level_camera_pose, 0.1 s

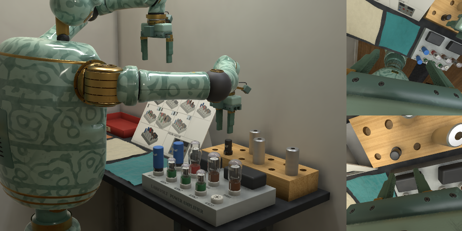R 179 447 1633, 0 100 0, 61 0 -79, 42. L -58 210 1705, 1 100 0, 73 0 -69, 110. Base. Camera 624, 0 24 97, 100 0 0
R545612658500600500561500421042 L485552676501600500573500431110 B500500500

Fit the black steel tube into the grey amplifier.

R548615666500600501561500421042
